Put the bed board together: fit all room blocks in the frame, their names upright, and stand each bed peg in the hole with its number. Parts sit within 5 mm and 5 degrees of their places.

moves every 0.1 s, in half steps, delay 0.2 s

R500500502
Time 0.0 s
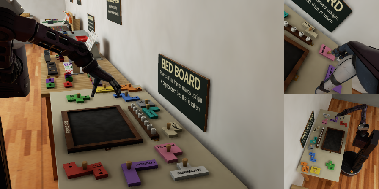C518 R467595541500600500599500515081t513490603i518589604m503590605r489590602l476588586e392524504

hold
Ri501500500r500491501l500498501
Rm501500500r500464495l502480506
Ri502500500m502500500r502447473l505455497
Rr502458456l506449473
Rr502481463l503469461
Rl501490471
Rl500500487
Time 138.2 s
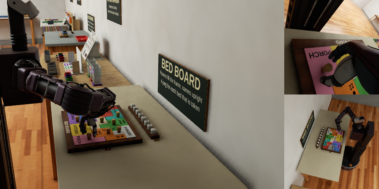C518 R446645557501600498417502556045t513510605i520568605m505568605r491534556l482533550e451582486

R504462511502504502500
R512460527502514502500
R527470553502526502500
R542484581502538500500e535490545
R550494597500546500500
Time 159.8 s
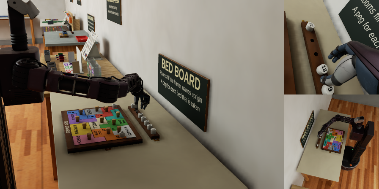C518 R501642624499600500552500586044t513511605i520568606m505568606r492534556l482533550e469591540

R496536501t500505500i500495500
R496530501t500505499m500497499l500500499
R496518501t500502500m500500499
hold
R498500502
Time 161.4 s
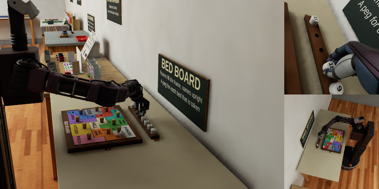C518 R500650624499600500552500586018t514528605i519557606m502558606r492533556l482533550e468595541

Rm500493498
hold
hold
R500482500e504484499
R500464500
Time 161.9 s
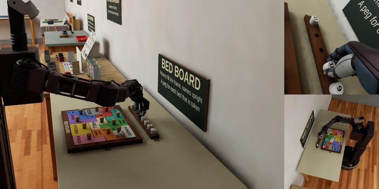C518 R500650624499600500552501586017t512529606i519557606m502559606r492533556l482533550e468595541

R496448499
R491442494
R479450475
R465466453
R448482429500502500500
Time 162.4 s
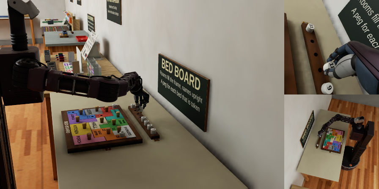C518 R499638622499600500552500586017t511529606i519557606m501559606r492533556l482533550e469589537

R437494414e489494403
R432500407e481494400
R430500407e474496404
R434502412e469496409
R440506419
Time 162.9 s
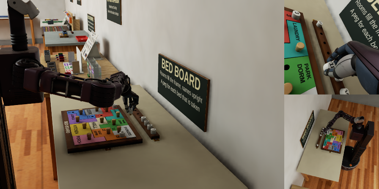C518 R483636600499600501553500585017t511529606i519557606m501559606r492533556l482533550e466587512

R454516439498502502500
R469526463
R485534484499500504500
R497532497
R500520500
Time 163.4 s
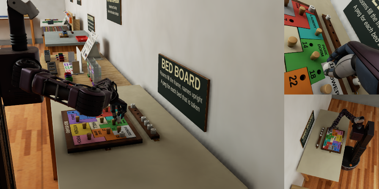C518 R473641586498600500553501585017t511529606i519557606m501559606r492533556l482533550e459589499

hold
R498500502
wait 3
R495500503
R493502505
R495504503
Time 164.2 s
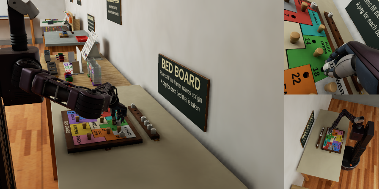C518 R473643586498600500553501585017t511529606i519557606m501559606r492533556l482533550e459590499

R498506502
R500508502
R500508502
R498510502
R498514500
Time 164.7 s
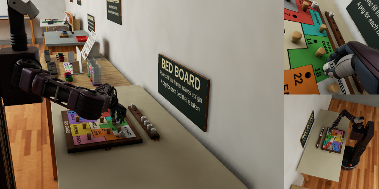C518 R473645586498600500553501585017t511529606i519557606m501559606r492533556l482533550e459591499

R498512500
R500508502
R500504502
hold
hold
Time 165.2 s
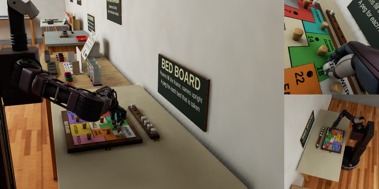C518 R473648586498600500553501585017t511529606i519557606m501559606r492533556l482533550e459593500

hold
Rt500507498i500497499m501496499
Rt500499500i500499500m500499500
Rt500498500i500502500m500502500
Rt500496500i499505500m499504500
Rt500486498i500511499m500510499
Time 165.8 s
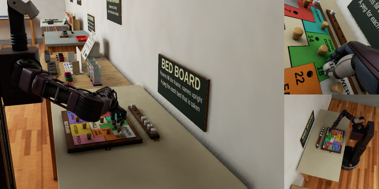C518 R473648586498600500553501585019t511527606i519557606m501560606r492533556l482533550e458593499

Rt501482499i500513500m502513499
Rt501487499i501506500m503507499
Rt501495500m503499500
Ri501498500
Rm501497500
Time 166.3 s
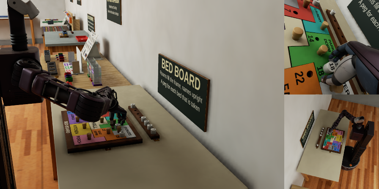C518 R473648586498600500553501585048t512510605i519569606m503572605r492533556l482533550e458593499

R498490502
R498474502
R501458504498500498500m501499500
R504450511
R514454530
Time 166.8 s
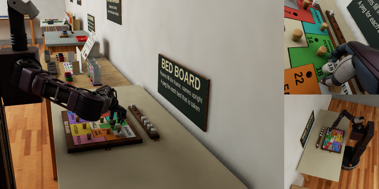C518 R473644586498600500553501585045t512510605i520568606m505568606r492533556l482533550e459591499

R531470554500498498500
R546484578e535488575
R557492595
R561498602
R563500604500498500500
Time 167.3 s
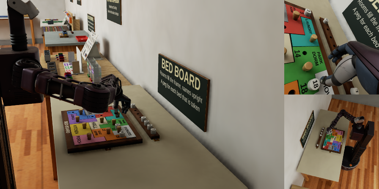C518 R481636599499600500552501585045t512510605i520568606m506567606r492533556l482533550e466587514

R563500604
R563498604
R560498599
R555500592
R545500575500498498500
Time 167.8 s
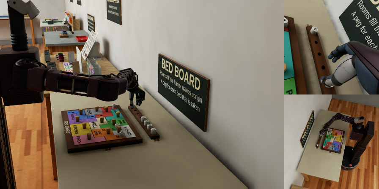C518 R498636626498600499551501586045t512510605i520568606m506567606r492533556l482533550e469587544

R531500554
R518500529
R506500511
hold
hold
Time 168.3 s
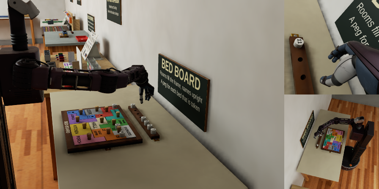C518 R507636640498600499550501586045t512510605i520568606m506567606r492533556l482533550e465587561

hold
hold
B500498503
B502490514
B504479528
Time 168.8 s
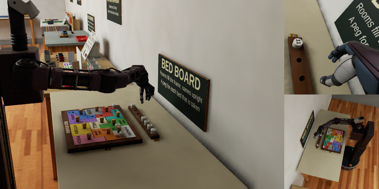C518 R507636641499600500550501586045t512510605i520568606m506567606r492533556l482533550e466588561

B506468542
R501500494502500500500 B507459555
B509452564
B510449569
B511447572
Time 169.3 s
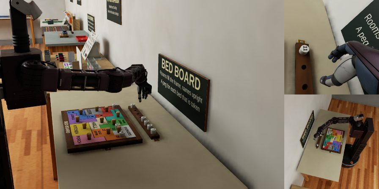C518 R502636648499600500535501594045t512510605i520568606m506567606r492533556l482533550e475588562

R500500502 B511447572
B511450567
B509455560
B507463550
B505472538
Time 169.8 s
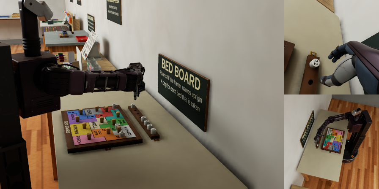C518 R493636658499600500508500600045t512510605i520568606m506567606r492533556l482533550e489588568

B503484523
hold
hold
hold
hold
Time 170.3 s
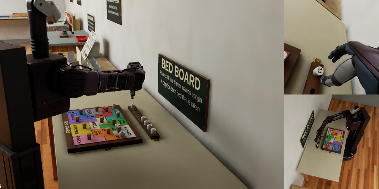C518 R490636660499600499502501600045t512510605i520568606m506567606r492533556l482533550e492588570

hold
hold
hold
R496502499i500499500m500498500
R498514500t500504500i500495500m500494500
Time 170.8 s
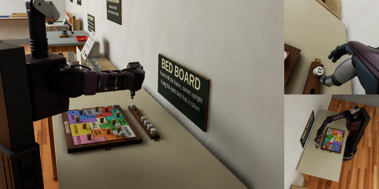C518 R490636660499600500502500600045t512510605i520568606m506567606r492533556l482533550e492588570

R498530500m500495500
R496546499t500504500i500495500
R496552499t500503499i500498499m500498499
R496546499t501509499i500495499m500496499r500500499l500500499
R498534500t500502500i500500499m499500500r500501500l500500501
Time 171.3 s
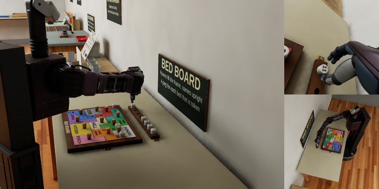C518 R490645660499600499502501600035t512515605i520562606m506562605r492533556l482533550e490593570

R498518500i500501500m500501500
R498506500
Rm500501500
Rr500499500
hold
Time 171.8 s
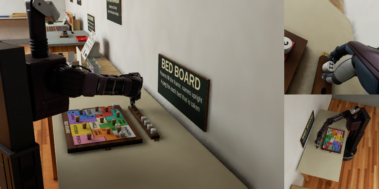C518 R490650660499600500502500600032t513517605i520562605m505562605r492534556l482533550e489595571

Rt501510500i498497501m498496501
Rt500509500i499497500m498495500
Rt501510500i500497501m498495500
Rt501510499i500496500m499494499
Rt501512498i500496500m499494499
Rt501515496i499494499m500493498
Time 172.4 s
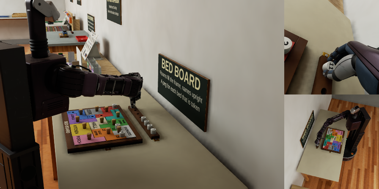C518 R490650660499600500502500600020t514527605i519559606m502558606r492533556l482533551e489595571

Rt500515496i499494499
Rt499515496
Rt498515495
Rt497515495
hold
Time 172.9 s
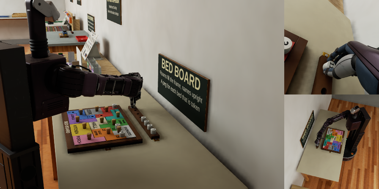C518 R490650660499600500502500600017t514529605i519558606m501559606r492533556l482533551e489595571

hold
R498482500
R498462500
R497444497
R488440491
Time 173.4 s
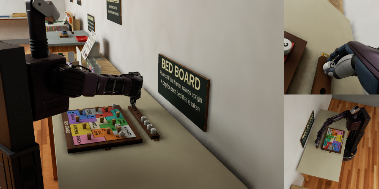C518 R490646660499600500502500600017t511530605i519558606m501560606r492533556l482533551e490594570

R468450477e531470478
R446468459e537474469
R422484444e534490467
R406494432e527500469
R399500427
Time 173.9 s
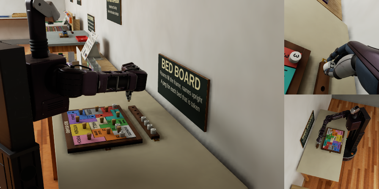C518 R479636652499600500502500600017t511530605i519558606m501560606r492533556l482533551e498587564

R399500427
R399500427
R399500429498502502500
R401502429e491494514
R409504437e486470526
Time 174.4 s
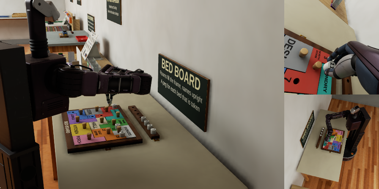C518 R454636633499600500503500600017t511530605i519558606m501560606r492533556l482533551e501590560

R431514450e484474525
R454524467e486496517
R477532485500500502500e492512507
R491532496e496520499
R498522500
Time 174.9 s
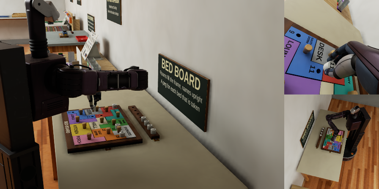C518 R438640621498600500504500600017t511530605i519558606m501560606r492533556l482533551e498588565

hold
hold
hold
R496502499500498500500
R496504499
R496506499500498500500
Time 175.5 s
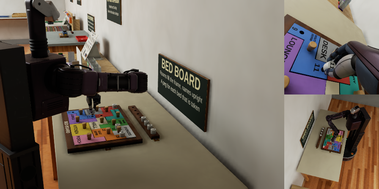C518 R438643621498600500503500600017t511530605i519558606m501560606r492533556l482533551e497590564

R498506500
R498508500
R498508500
R498512502
R498514502
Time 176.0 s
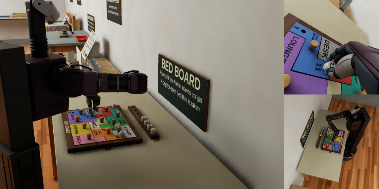C518 R438645621498600499502501600017t511530605i519558606m501560606r492533556l482533551e497591564

R498512500
R498508500
hold
hold
hold
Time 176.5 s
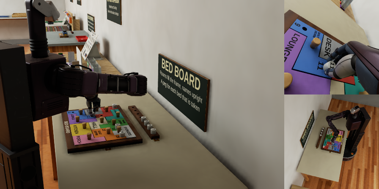C518 R438648621498600499502501600017t511530605i519558606m501560606r492533556l482533551e497593564

Rt500505499i500497500m501496499
Rt501500500i500499500m500499500
Rt500498500i500502500m500502500
Rt500497500i499505500m499504500
Rt500486499i499510499m500510499
Rt501482499i500512499m502513499
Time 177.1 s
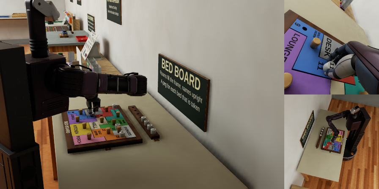C518 R438648621498600500502501600021t511527605i519560606m501562607r492533556l482533551e497593564

Rt501486499i501505499m503506499
Rt501494499m503498499
Ri501498500m502495500
hold
R498488500m501499500
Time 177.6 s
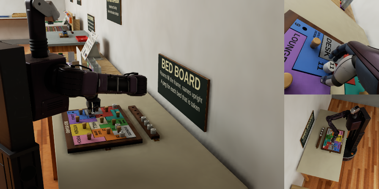C518 R438648621498600500502500600046t512511604i519569605m504570605r492533556l482533551e497593564

R498470500i500499500
R504454499500498498500
R515448497500494498500
R541456493500484498500
R576474488500470500500e555452434
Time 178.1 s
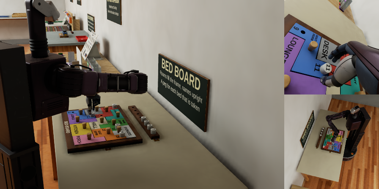C518 R439641621498600500501500600044t512511604i520568606m505568605r492533556l482533551e499588563

R606488484498460500500e563454411
R623496482498454500500e556458404
R627498483500452500500
R622500484500454500500
R620498486500454498500
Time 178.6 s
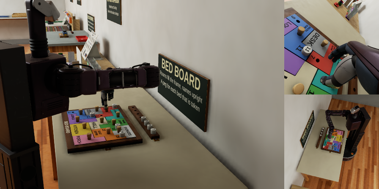C518 R463636618499600498470501595044t512511604i520568606m505568605r492533556l482533551e512576542

R622500484500452498500
R616504483500452500500
R604510482500456500500
R579520487502464500500
R544530493500478498500
